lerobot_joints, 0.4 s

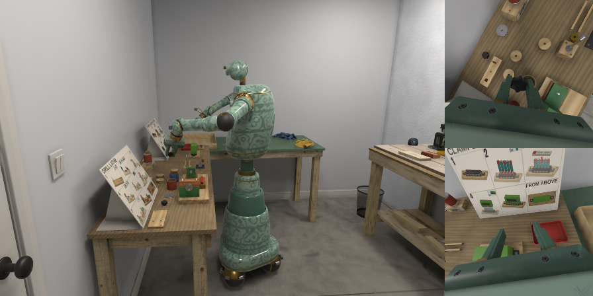R joints 58 93 -82 125 41 -30 -118, 442 -394 202, 75 16 -64, 21 -98 0, 58. L joints 58 71 -66 108 99 -65 159, 473 325 171, 35 -32 -88, -90 -36 -23, 30. Torso joints 436. Base. Camera 137 1954 619, 2 -97 -24, -100 -2 -1
{"right_j1.pos": 58.3, "right_j2.pos": 93.0, "right_j3.pos": -81.7, "right_j4.pos": 124.7, "right_j5.pos": 40.7, "right_j6.pos": -29.8, "right_j7.pos": -117.7, "right_grip.pos": 52, "left_j1.pos": 57.9, "left_j2.pos": 71.5, "left_j3.pos": -66.4, "left_j4.pos": 107.6, "left_j5.pos": 98.8, "left_j6.pos": -65.0, "left_j7.pos": 159.3, "left_grip.pos": 27, "t1.pos": 436.0, "forward.pos": 0.0, "left.pos": 0.0, "turn_left.pos": 0.0}

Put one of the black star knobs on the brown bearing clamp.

{"right_j1.pos": 58.3, "right_j2.pos": 93.1, "right_j3.pos": -81.8, "right_j4.pos": 124.4, "right_j5.pos": 40.7, "right_j6.pos": -29.3, "right_j7.pos": -118.0, "right_grip.pos": 52, "left_j1.pos": 58.0, "left_j2.pos": 71.3, "left_j3.pos": -66.5, "left_j4.pos": 107.7, "left_j5.pos": 98.5, "left_j6.pos": -65.3, "left_j7.pos": 159.8, "left_grip.pos": 0, "t1.pos": 436.0, "forward.pos": -4.4, "left.pos": 17.5, "turn_left.pos": 4.6}
